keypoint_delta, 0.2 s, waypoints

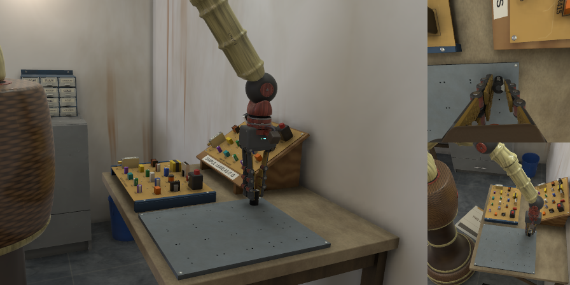R 126 371 1024, 0 100 0, 91 0 42, 23. Camera 412, 1 23 97, 100 -4 0

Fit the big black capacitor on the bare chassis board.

R500500500507500504491500496
